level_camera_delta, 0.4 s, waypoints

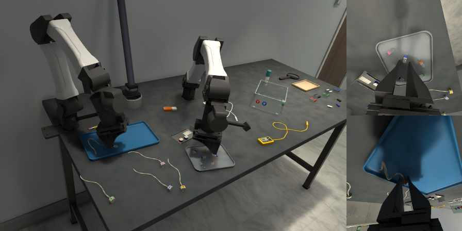R -158 607 721, 37 93 -2, 5 0 100, 16. L 230 603 739, 0 100 1, -15 1 -99, 22. Camera 634, 6 54 84, 99 -12 0

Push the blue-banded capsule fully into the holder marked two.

R501508500501501499496 L501511498500501501500
